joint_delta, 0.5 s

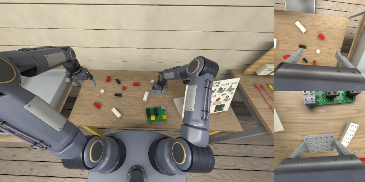R joints 2 63 1 81 -34 39 19, 547 -181 58, 1 0 -100, -10 99 0, 95. L joints 1 18 -14 98 -17 60 -6, 436 344 308, 0 0 -100, 0 100 0, 110. Torso joints 574. Base. Camera 44 2 835, 55 1 -83, 2 -100 0

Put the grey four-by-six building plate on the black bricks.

R346407404806468321685490 L500501500499500500500500 B500500500
